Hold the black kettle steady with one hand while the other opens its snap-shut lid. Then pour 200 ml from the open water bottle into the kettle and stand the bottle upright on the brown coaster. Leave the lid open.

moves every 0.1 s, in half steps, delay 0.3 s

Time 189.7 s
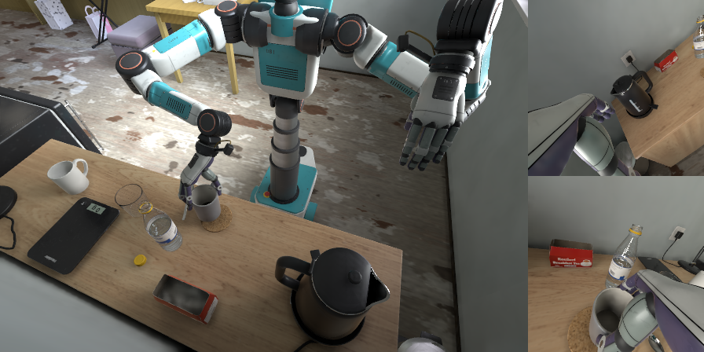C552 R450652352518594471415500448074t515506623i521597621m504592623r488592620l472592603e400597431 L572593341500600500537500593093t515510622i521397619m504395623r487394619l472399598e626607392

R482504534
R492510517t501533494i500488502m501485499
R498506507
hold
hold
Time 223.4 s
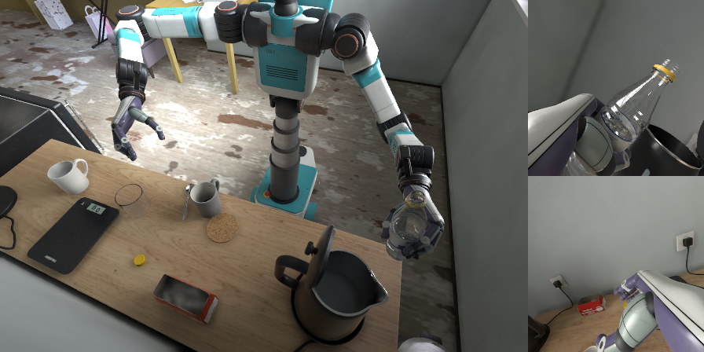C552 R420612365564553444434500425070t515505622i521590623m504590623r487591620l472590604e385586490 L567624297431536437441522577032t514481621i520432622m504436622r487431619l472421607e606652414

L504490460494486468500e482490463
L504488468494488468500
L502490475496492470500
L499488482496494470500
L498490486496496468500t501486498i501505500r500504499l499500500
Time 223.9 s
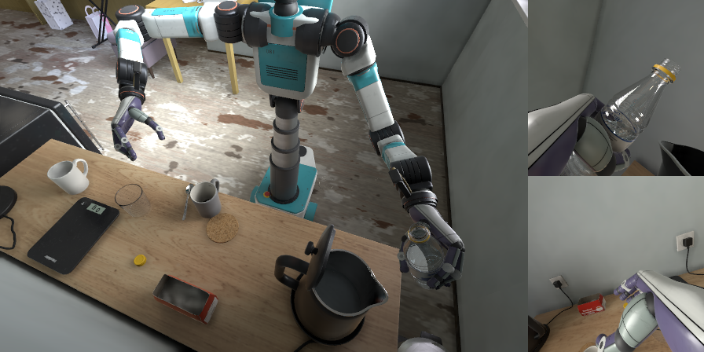C552 R420612365564553444434500425070t515505622i521590623m504590623r487591620l472590604e385586490 L570622282454547425438543565032t514481621i520432622m504436622r488431620l473421607e598650402

L498490490498498468500
L497490495498498468500
L495490497498500468500i500507499m501503499r500503499
L496492499500500469500
L498490499500500469500
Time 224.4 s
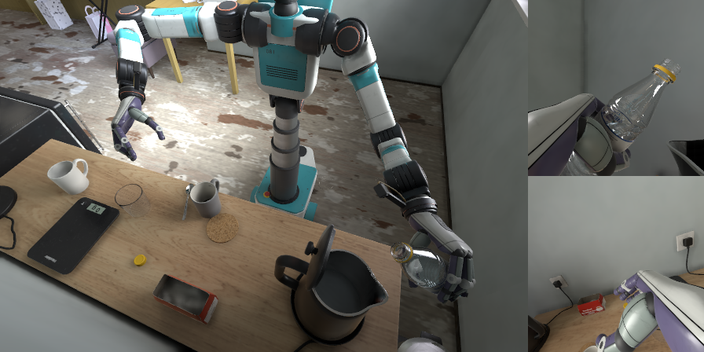C552 R420612365564553444434500425070t515505622i521590623m504590623r487591620l472590604e385586490 L570620277473556421451563561033t515481621i521430623m504436622r488431619l472421607e599647398

L496490499498500469500r500502499l501501500e518480491
L496490499498500469500e518480491
L496492499499500471500e515484492
L496492499500500475500
L496494501500502484500r500501500l500507501
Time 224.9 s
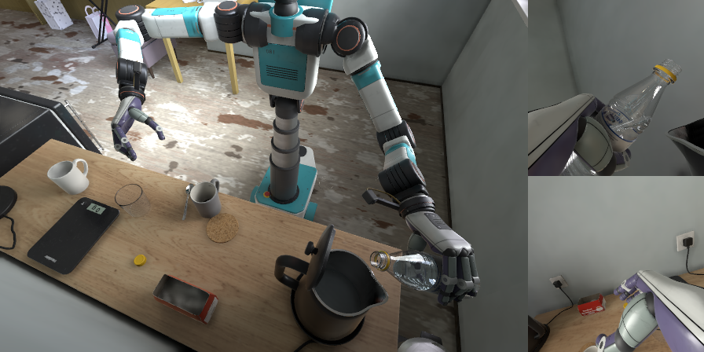C552 R420612365564553444434500425070t515505622i521590623m504590623r487591620l472590604e385586490 L570618276491560421472575560033t515481621i521431623m505436622r488431619l472421607e603642395

L500494502499500490500
L500498502500500494500t502481496i499509498m500506499
Ll500502500
hold
hold
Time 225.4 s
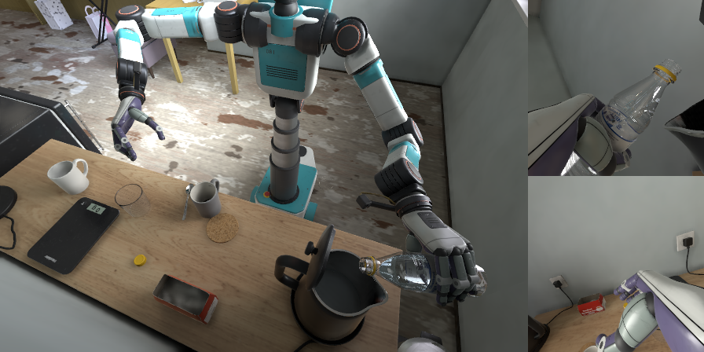C552 R420612365564553444434500425070t515505622i521590623m504590623r487591620l472590604e385586490 L570617276501560420485579560033t516482621i521431623m505436622r488431619l472424608e605640394

Li500508499r500501500l501504500
hold
hold
hold
Li500509498r500501500l500504500
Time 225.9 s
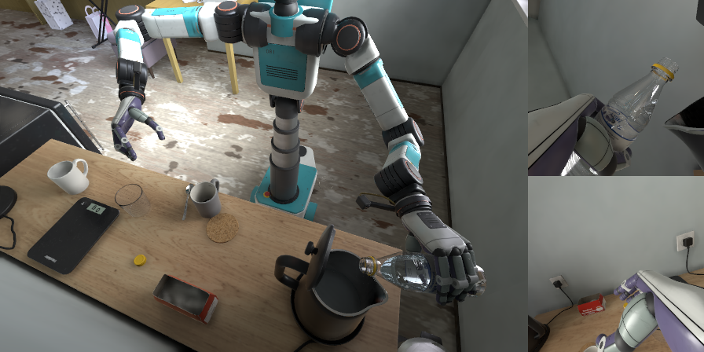C552 R420612365564553444434500425070t515505622i521590623m504590623r487591620l472590604e385586490 L569617276502560420486579560031t517481621i520432622m505437622r488432619l472426607e605640394

hold
hold
hold
hold
hold
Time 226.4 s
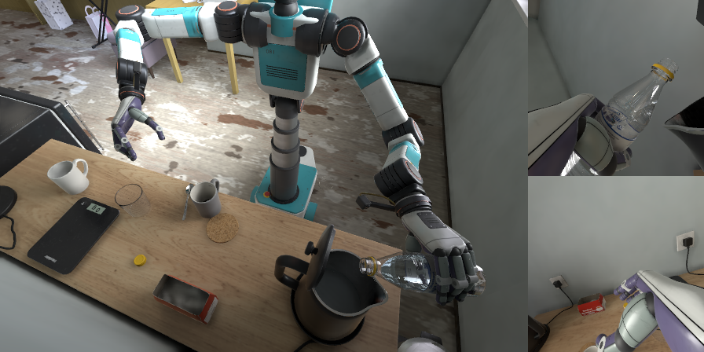C552 R420612365564553444434500425070t515505622i521590623m504590623r487591620l472590604e385586490 L569617276502560420486579560031t517481621i520433622m505438622r488432619l472427607e605640394

hold
hold
hold
hold
L500496502500500498500
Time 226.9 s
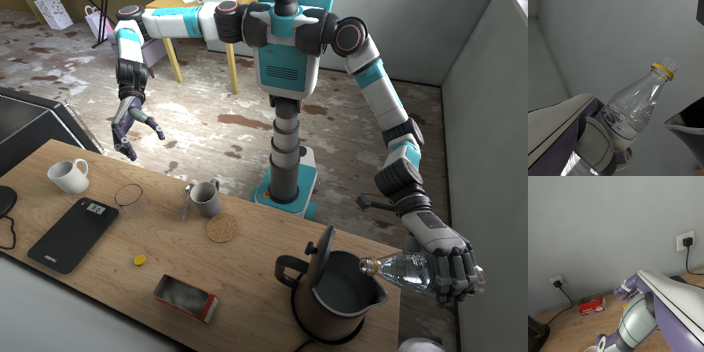C552 R420612365564553444434500425070t515505622i521590623m504590623r487591620l472590604e385586490 L569617276501560420486579560031t517481621i520433622m505438622r488432619l472428607e605640394

L500494502500500494500
L500492502499500490500
L500490502499500488500
L500492502501500487500
L502494500501500487500
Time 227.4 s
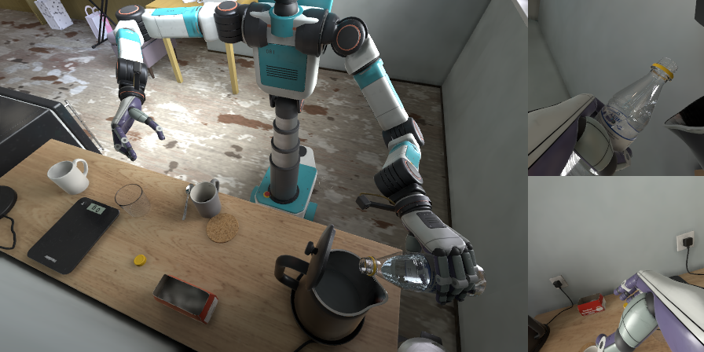C552 R420612365564553444434500425070t515505622i521590623m504590623r487591620l472590604e385586490 L570617276503560420489579560031t517481621i520433622m505438622r488432619l472428607e606639394

L502494500499500488500
L500492502499500488500
L500492502499500488500
L500492502499498490500
L500494502500498492500
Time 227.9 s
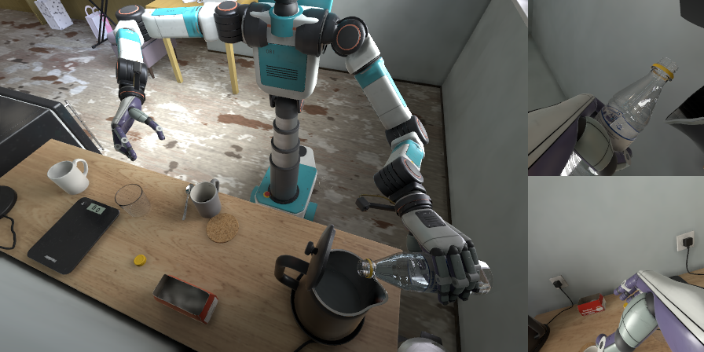C552 R420612365564553444434500425070t515505622i521590623m504590623r487591620l472590604e385586490 L570616276511559420498581559031t517481621i520433622m505438622r488432619l472428607e607637393

L500494502501500496500
L500494502501500498500
L500494502501500498500
L500496502500500498500
L500496502500500498500
